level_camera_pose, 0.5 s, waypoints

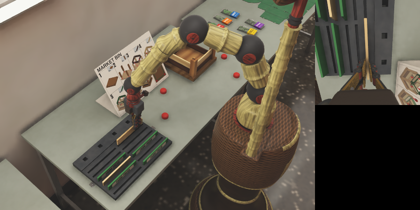R -115 1418 1138, 0 100 0, -77 0 64, 7. Base. Camera 2306, 0 75 67, 100 0 0
R471855535500600500423500564007 B500500500

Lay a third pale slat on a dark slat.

R477837547500600500423500564000
